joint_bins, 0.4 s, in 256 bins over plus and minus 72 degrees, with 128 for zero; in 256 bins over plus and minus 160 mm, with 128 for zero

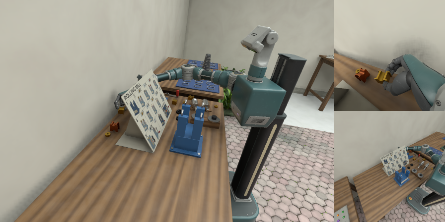R joints 84 43 -93 70 122 -26 25, 728 -97 822, 3 78 -62, 100 -4 1, 24, tips 15 28 124, 23 67 125, 7 67 125, -10 42 56, -22 42 51. Torso joints 506. Base. Camera 526 863 1362, -6 -87 -49, -100 2 8

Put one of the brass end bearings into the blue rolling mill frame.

129 140 135 132 130 118 124 23 128 128 128 128 128 128 128 128 128 128 128 128 128 128 128 128 128 128 128
